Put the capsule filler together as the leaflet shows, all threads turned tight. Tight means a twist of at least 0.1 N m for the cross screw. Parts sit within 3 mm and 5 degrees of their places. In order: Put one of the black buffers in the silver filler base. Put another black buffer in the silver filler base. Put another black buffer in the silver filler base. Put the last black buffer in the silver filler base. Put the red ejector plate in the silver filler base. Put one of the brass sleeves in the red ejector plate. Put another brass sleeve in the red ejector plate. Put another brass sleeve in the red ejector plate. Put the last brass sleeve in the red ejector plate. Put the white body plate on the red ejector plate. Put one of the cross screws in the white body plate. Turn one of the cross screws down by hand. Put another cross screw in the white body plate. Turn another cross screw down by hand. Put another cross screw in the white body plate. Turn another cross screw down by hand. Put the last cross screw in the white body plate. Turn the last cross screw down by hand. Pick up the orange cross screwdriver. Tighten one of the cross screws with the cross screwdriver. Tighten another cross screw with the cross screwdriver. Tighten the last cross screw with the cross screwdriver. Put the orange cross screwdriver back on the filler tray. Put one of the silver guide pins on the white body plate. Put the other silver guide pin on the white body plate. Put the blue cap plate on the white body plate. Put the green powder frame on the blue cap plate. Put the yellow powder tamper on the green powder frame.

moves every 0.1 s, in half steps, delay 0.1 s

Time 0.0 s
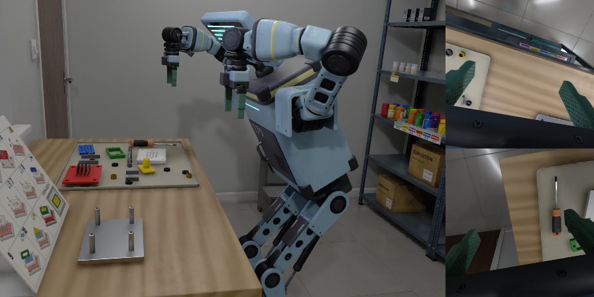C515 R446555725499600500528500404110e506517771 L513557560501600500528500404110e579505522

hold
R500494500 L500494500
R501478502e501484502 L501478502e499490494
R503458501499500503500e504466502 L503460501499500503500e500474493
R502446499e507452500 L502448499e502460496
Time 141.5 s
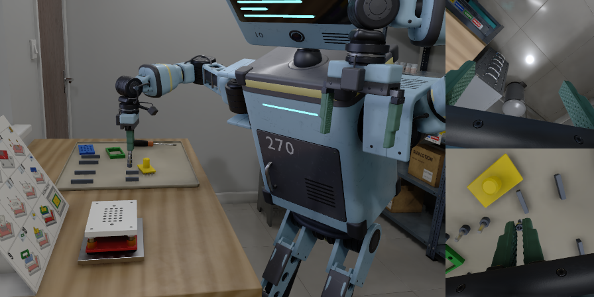C515 R426598596500600500508500400009e485531646 L561541426501600501569500428110e637490423

R522496393498458501500
R523496392498458501500
R524496394499458498500
R523496392499458498500
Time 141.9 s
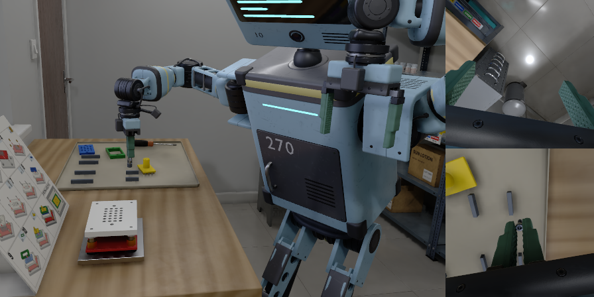C515 R431597570500600500543500410009e469536637 L561541426501600501569500428110e637490423

R523496392500458500500
R523496392500458500500
R523496392499458498500
R522498393499458498500
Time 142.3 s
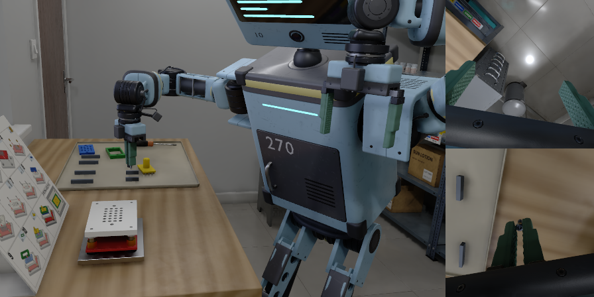C515 R436596547501600501569500427009e453544622 L561541426501600501569500428110e637490423

R523496395498458501500e441526407
R524496394498456501500
R523496392498456501500
R523498392500458500500
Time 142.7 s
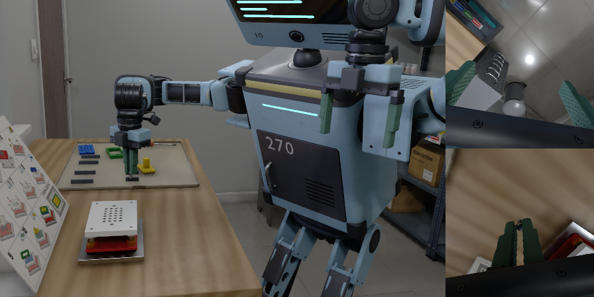C515 R441596527500600500587500450009e444548606 L561541426501600501569500428110e637490423

R522496393500458500500
R522496398500460500500
R521496408498464501500
R517498429497472499500e494498429
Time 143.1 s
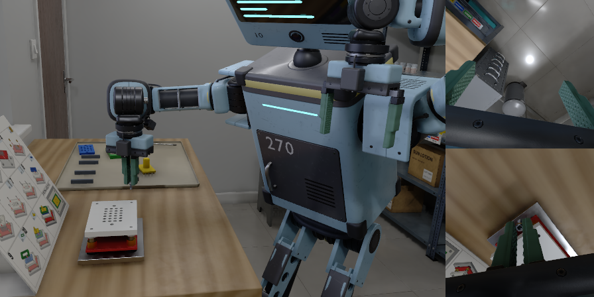C515 R445595504500600501598500478009e437553582 L561541426501600501569500428110e637490423

R510498452499480498500
R504498476500490500500
R502500492
hold
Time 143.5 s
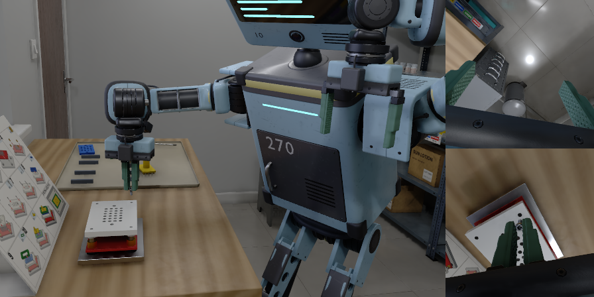C515 R447594495500600501600500491009e436552570 L561541426501600501569500428110e637490423

hold
R501506502501492502500
R501510502501486502500
R500512500502482503500
R500512500502484503500
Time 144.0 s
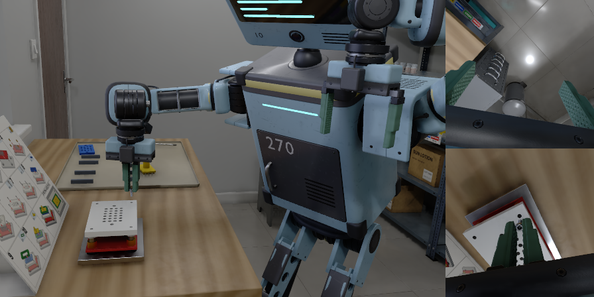C515 R448596495500600501600500496009e436553570 L561541426501600501569500428110e637490423

R500514500501490502500
R500516500
R498518501
R498518501
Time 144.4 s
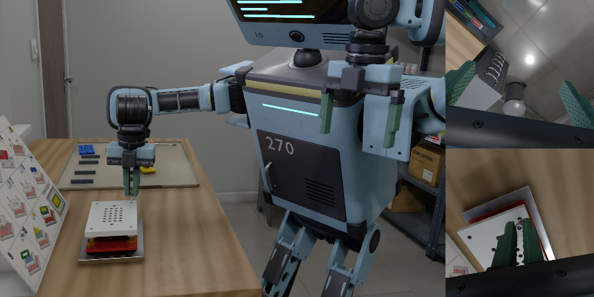C515 R448599495498600502600502504009e436554570 L561541426501600501569500428110e637490423

R500518500
R500518500
R500512500
hold
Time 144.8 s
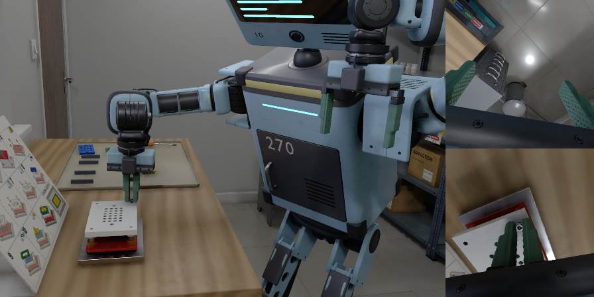C515 R447602495498600502600502504009e436556570 L561541426501600501569500428110e637490423

hold
R500506500498546501500
R500506500499592503500
R498506501499612503500
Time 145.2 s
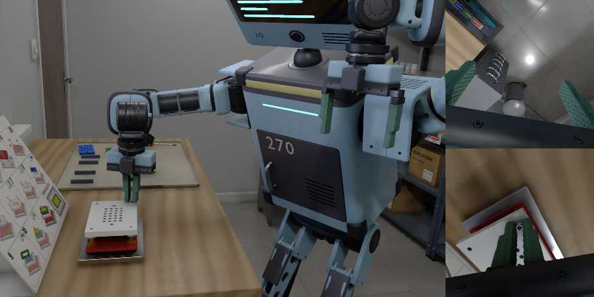C515 R447602495498600501598503481010e437556570 L561541426501600501569500428110e637490423

R499506503497614502500
R499506503497614502500
R499506503498614501500
R499506503498616501500
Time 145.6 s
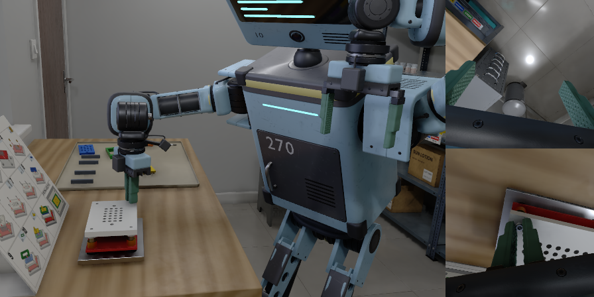C515 R447602495498600501553502415010e437558570 L561541426501600501569500428110e637490422

R499506503499616503500e500504500
R499504503499614503500
R499504503498614501500
R499504503497616502500
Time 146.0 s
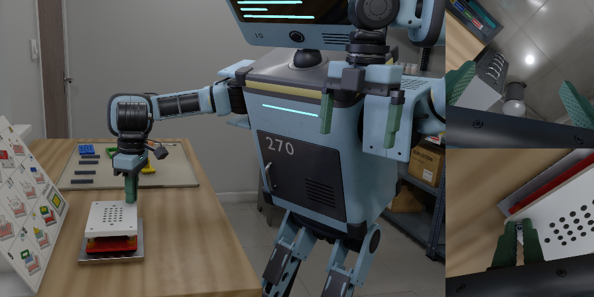C515 R447602495498600501462500407010e437560570 L561541426501600501569500428110e637490423

R499504503498616504500
R499504503499614503500
R499504503498614501500
R501504502498614501500
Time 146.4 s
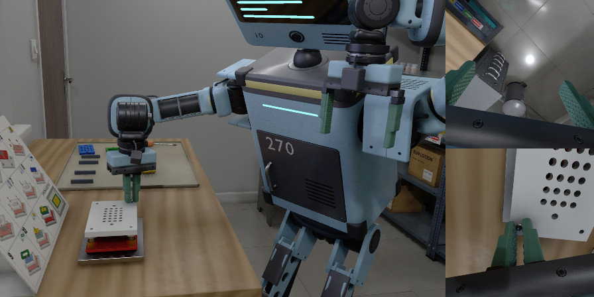C515 R447603495498600501406498466010e438562570 L561541426501600501569500428110e637490423

R501504502499614503500
R501504502499614503500
R501504502499616503500e503506501
R501504502499616503500
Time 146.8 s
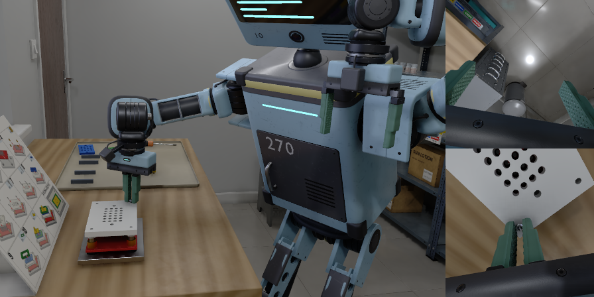C515 R447603495498600501412497548010e438564569 L561541426501600501569500428110e637490423

R501504502498614501500
R501504502497614502500
R501504502498614504500
R501504502499614503500
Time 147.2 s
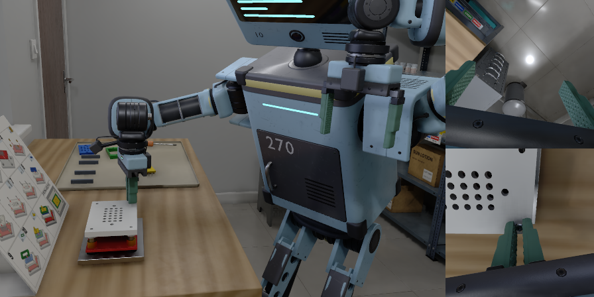C515 R447603495497600501477499597010e439566569 L561541426501600501569500428110e637490423

R501504502498614501500
R501504502498614501500
R500504500498614501500
R500504500498616501500
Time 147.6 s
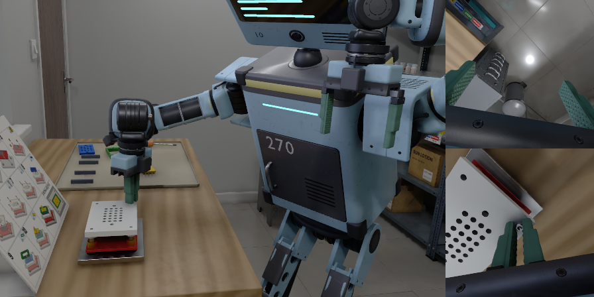C515 R447603495497600501547500588010e440569568 L561541426501600501569500428110e637490423

R500502500498600501510e500504500
R500502500500522500506e488466507
R501502502502436499500e484450512
R498498501502396499500e486448511
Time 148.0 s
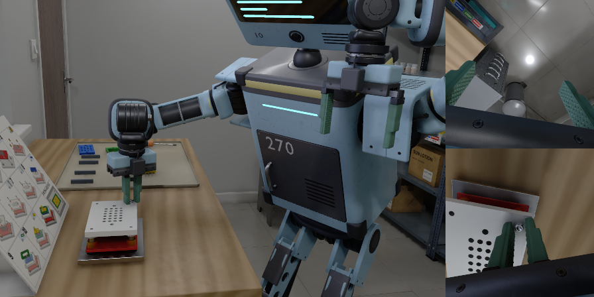C515 R447603495497600502570501571016e439565569 L561541426501600501569500428110e637490423

R500500500501388497500
R500498500502388496500e495478503
R500500500503388498500
R500500500501386497500
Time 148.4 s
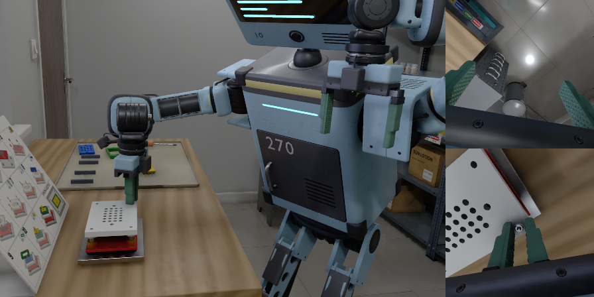C515 R447603495498600502505498600016e437560570 L561541426501600501569500428110e637490423

R501500502501386497500
R500498500502388499500
R499500498503388498500
R500500500503386498500
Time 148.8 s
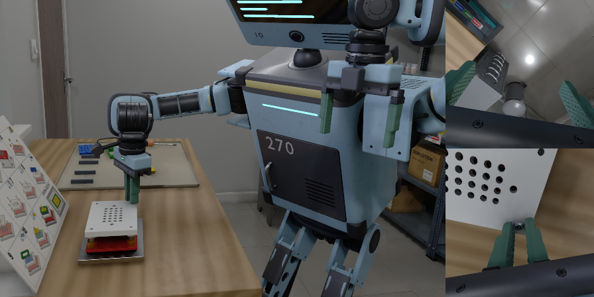C515 R448603495497600501429497571016e437559570 L561541426501600501569500428110e637490423

R500500500501386497500e498486504
R500500500501388497500
R500500500503388498500
R500500500503386498500
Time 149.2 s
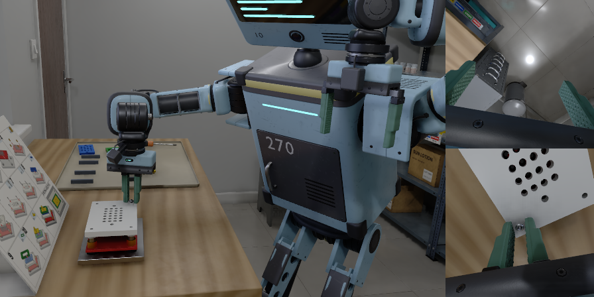C515 R448603495498600502401498485016e437556570 L561541426501600501569500428110e637490423

R500500500502386496500
R500500500501388497500
R500500500502388499500
R500498500502386499500e498488501
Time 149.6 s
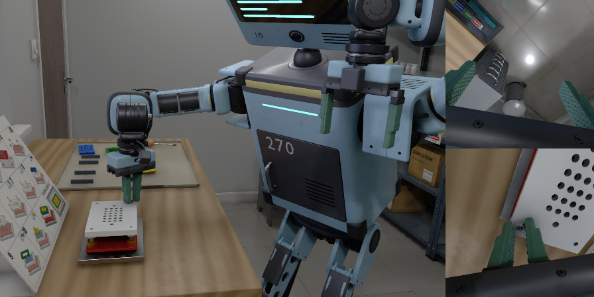C515 R448603495498600501437499422016e436556570 L561541426501600501569500428110e637490423

R500498500503386498500
R500500500503388498500
R500500500502388496500
R500498500502386496500
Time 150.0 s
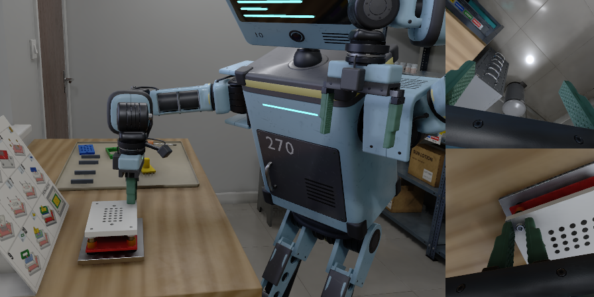C515 R448603495498600502526502403016e436554570 L561541426501600501569500428110e637490423

R500500500502386499500
R500500500502388499500
R500500500503388498500e498488501
R500500500503388498500
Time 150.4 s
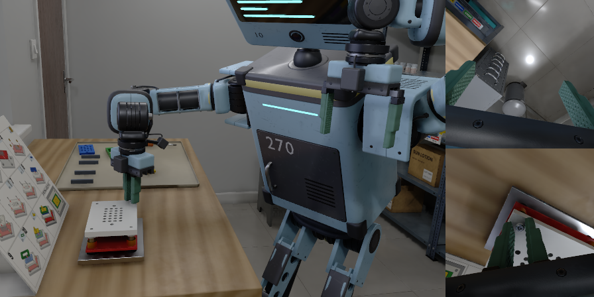C515 R448602495497600501589503455016e436552570 L561541426501600501569500428110e637490423

R500500500503394498500
R501500502502432499500
R500500500
R500500500500496500500
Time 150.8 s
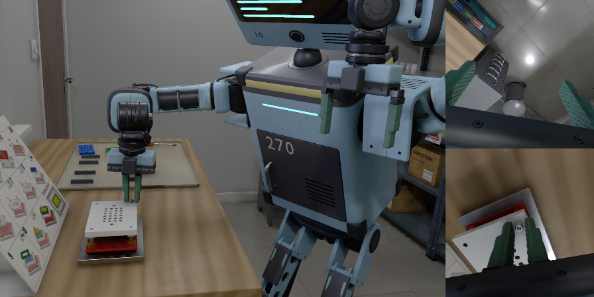C515 R448602495497600501600503504016e436552570 L561541426501600501569500428110e637490423

hold
hold
R500500500500548500485
R500500500498594501500
R500500500497612502500
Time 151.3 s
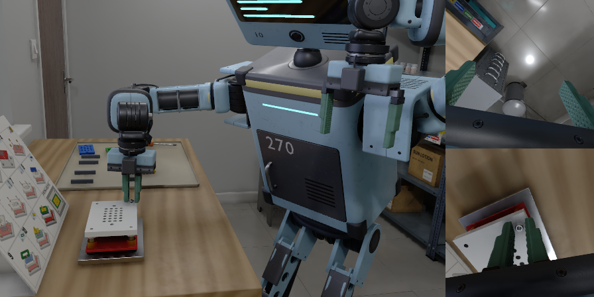C515 R448602495498600502600503491016e436552570 L561541426501600501569500428110e637490423

R500500500497612502500e500500500
R500500500498612501500
R500500500499614503500
R500500500498614504500
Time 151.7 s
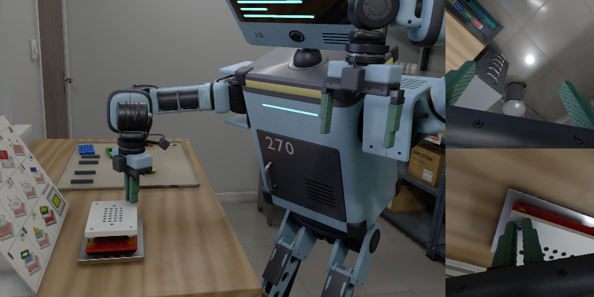C515 R448602495498600502552502415009e436553570 L561541426501600501569500428110e637490423

R500500500498614504500
R498500501497614502500
R498500501498612501500
R499500503499612503500e500500500
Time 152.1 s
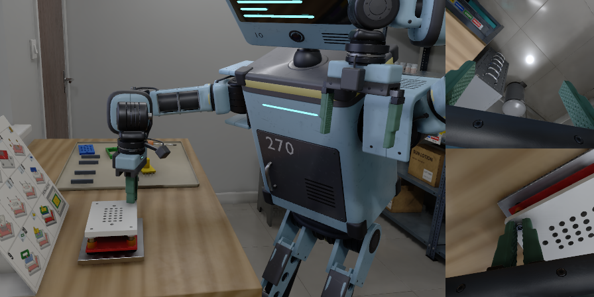C515 R448602495498600501471500404009e436555570 L561541426501600501569500428110e637490423

R499500503499614503500
R499500503498614504500
R499500503498612504500
R499500503499612503500
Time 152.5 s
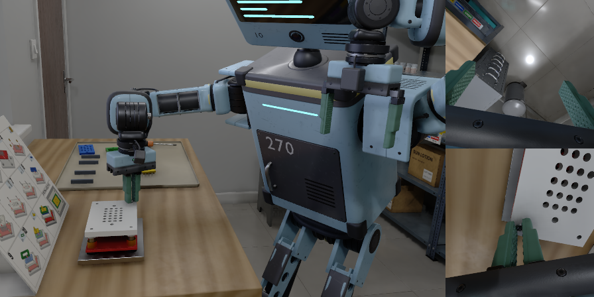C515 R448602495498600501410498457009e436556570 L561541426501600501569500428110e637490423

R499500503499614503500
R501500502499614503500e500502500
R502500503498612504500
R502500503499612503500
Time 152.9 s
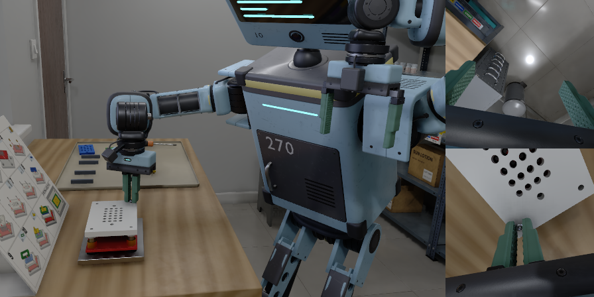C515 R447602495498600501404497529009e437557570 L561541426501600501569500428110e637490423

R502500503498614501500
R502500503498614501500
R501500502498612501500
R501500502498612501500e502502499
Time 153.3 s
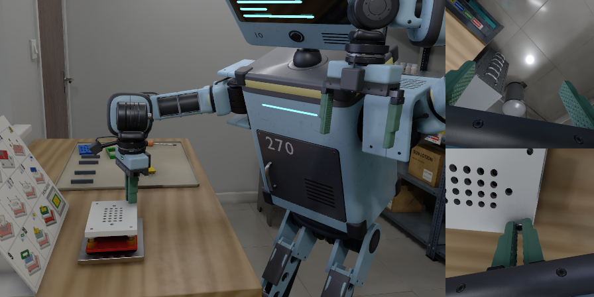C515 R447602495498600501458498591009e437559570 L561541426501600501569500428110e637490423

R503500501499614503500
R503500501499614503500
R503500501497612502500
R503500501497612502500
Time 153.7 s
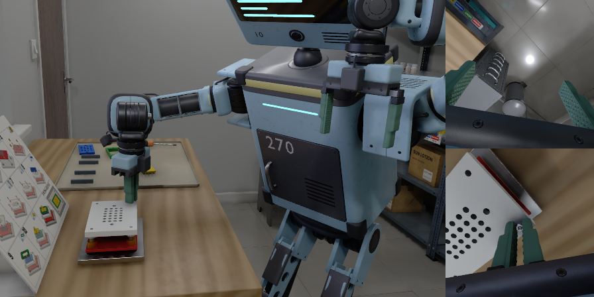C515 R447602495497600502549500587009e438561569 L561541426501600501569500428110e637489423

R503500501498596501510
R503500501500520500507
R500500500502436499500
R499500498501396497500e495484503
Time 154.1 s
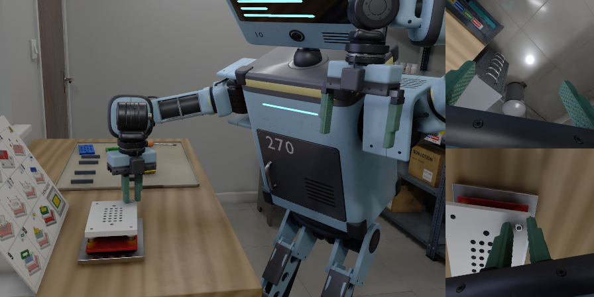C515 R448602495498600502577501564016e438562569 L561541426501600501569500428110e637489423

R499500498501388497500
R500500500502386499500
R501498502503386498500
R501500502503388498500
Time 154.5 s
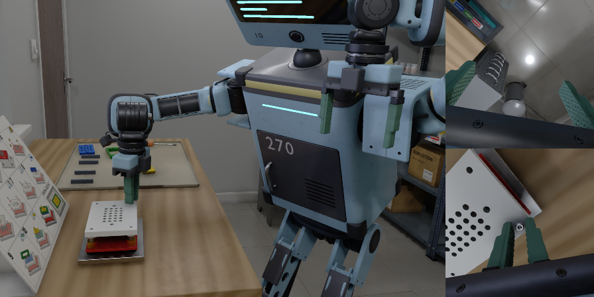C515 R448602495497600501516499599016e437560570 L561541426501600501569500428110e637490423

R498500501501388497500
R498500501501386497500
R500500500503386498500
R502500499503386498500e497486499
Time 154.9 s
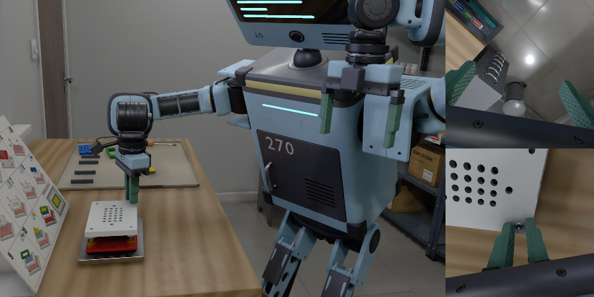C515 R447602495498600501429497571016e437558570 L561541426501600501569500428110e637490423

R500500500502388499500
R498498501501388497500
R500500500502386496500
R499500498503386498500
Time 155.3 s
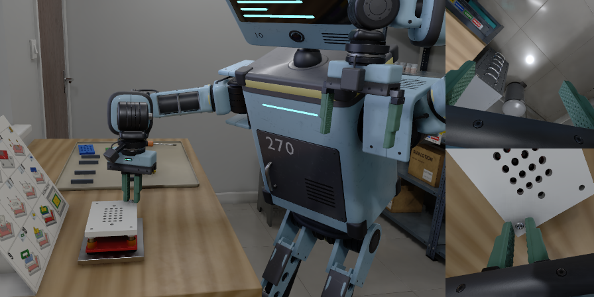C515 R448602495498600501400498495016e436556570 L561541426501600501569500428110e637490423

R501500497502388499500
R500500500501388497500
R501500502502388496500e498486501
R500500500503386498500
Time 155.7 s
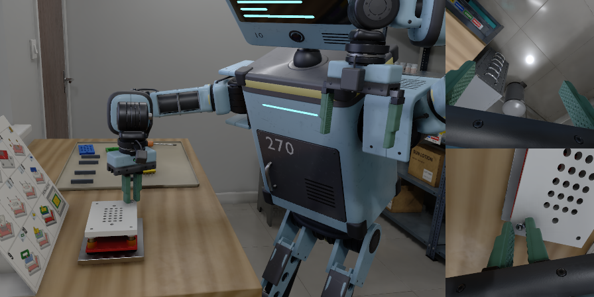C515 R448602495498600501429499429016e436556570 L561541426501600501569500428110e637490423

R500500500502386499500
R500500500502386496500
R500500500503388498500
R500500500502388499500
